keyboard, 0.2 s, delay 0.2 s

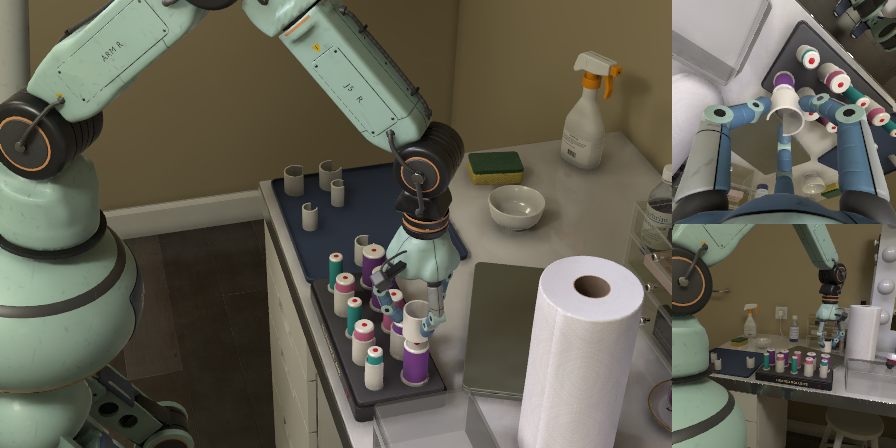R 112 953 1110, -1 100 0, -33 0 94, 36, tips 0 -24 146, 24 14 146, -22 13 146. Base. Camera 1101, 0 58 81, 100 0 0

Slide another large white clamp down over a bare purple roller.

> f13 x15
